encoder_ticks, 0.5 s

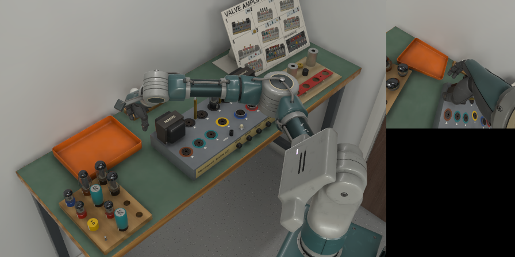R joints 95 50 -89 83 61 -77 62, 670 -290 223, -2 0 -100, 90 -44 -1, 48, tips 14 15 124, 24 79 125, 6 78 125, -10 40 66, -21 40 59. Torso joints 673. Base. Camera 33 492 1175, 35 -62 -70, -87 -50 0
3130,2617,1031,2997,2739,1171,2751,48,14,15,124,24,79,125,6,78,125,-10,40,66,-21,40,59,673,0,0,2048

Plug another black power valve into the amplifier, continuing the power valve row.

3117,2469,1009,2948,2681,1006,3048,48,15,15,124,24,79,125,6,78,125,-10,40,65,-21,40,59,671,0,0,2048
